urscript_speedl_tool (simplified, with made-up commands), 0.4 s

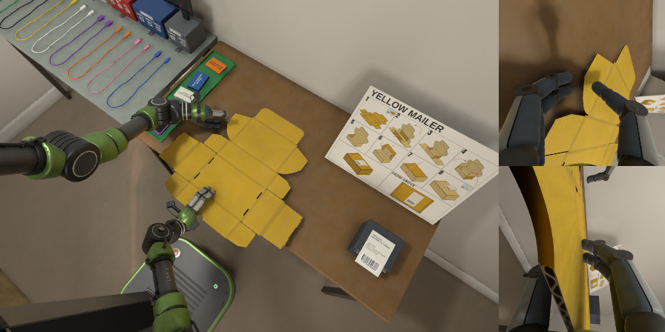R -151 925 276, 60 11 79, 7 -99 9, 0, tips 0 -8 145, 12 6 146, -12 6 146. L -120 927 562, 62 76 17, 78 -63 -3, 29, tips 0 24 145, 12 -23 146, -12 -23 146. Base. Camera 1757, -1 93 38, 100 2 0

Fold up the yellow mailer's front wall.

right: speedl(in_tool([-0.001, 0.083, -0.006, -0.17, 0.01, 0.01]), a=5)
right: rq_move(255)
right: set_thumb([0.000, 0.007, -0.005])
right: set_index([0.000, -0.005, -0.002])
right: set_middle([0.000, -0.004, -0.002])
left: speedl(in_tool([-0.070, 0.067, 0.042, 0.00, 0.00, 0.00]), a=5)
left: rq_move(195)
left: set_thumb([0.000, 0.000, 0.000])
left: set_index([0.000, 0.000, 0.000])
left: set_middle([0.000, 0.000, 0.000])
set_base([0.000, 0.000, 0.000])
